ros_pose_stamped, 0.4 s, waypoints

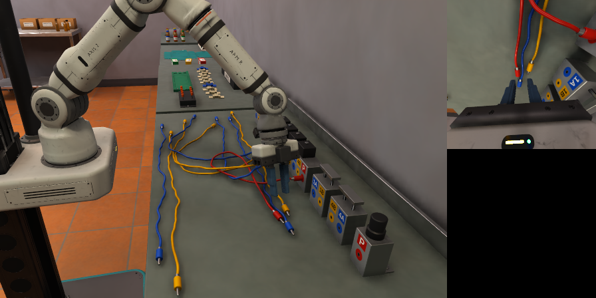R 599 -291 924, 6 -33 -94, 98 22 -1, 24. Base. Camera 303 -938 1377, 20 88 -44, 98 -22 1
pose: {position: {x: 0.5995, y: -0.2908, z: 0.9243}, orientation: {x: 0.614, y: 0.770, z: -0.113, w: 0.131}}
gripper: {position: 0.0240}
base: {forward: 0.0000, left: 0.0000, turn_left: 0.000}

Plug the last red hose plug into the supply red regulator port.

pose: {position: {x: 0.5939, y: -0.3056, z: 0.9060}, orientation: {x: 0.643, y: 0.746, z: -0.118, w: 0.126}}
